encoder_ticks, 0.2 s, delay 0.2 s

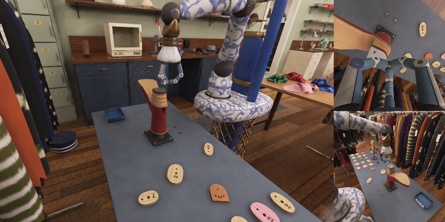R joints -63 27 -65 95 26 73 -97, 488 115 1051, 1 0 -100, 0 100 0, 7, tips 0 -12 132, 10 6 132, -10 6 132. Torso joints 508. Base. Camera 803 688 1257, -43 -78 -46, -88 47 4
1329,2358,1308,3133,2343,2884,948,7,0,-12,132,10,6,132,-10,6,132,508,0,0,2048

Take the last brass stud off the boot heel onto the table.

1235,2369,1338,3322,2389,2701,968,0,0,3,120,-10,-5,113,9,-6,113,507,0,0,2048
